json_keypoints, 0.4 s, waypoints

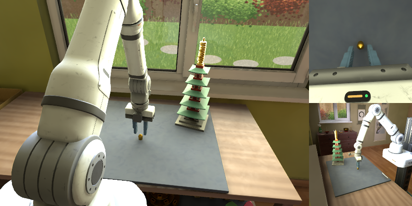R 510 -51 56, 0 0 -100, -12 -99 0, 31. Base. Camera -159 -167 600, 86 7 -51, 10 -99 2
{"arm": {"points": [509.3, -51.6, 175.7, 512.6, -25.7, 55.8, 506.5, -76.8, 55.6]}, "base": [0.0, 0.0, 0.000]}

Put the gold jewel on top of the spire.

{"arm": {"points": [508.9, -51.2, 151.0, 512.1, -25.3, 31.1, 506.0, -76.4, 31.0]}, "base": [-0.1, 0.0, 0.000]}
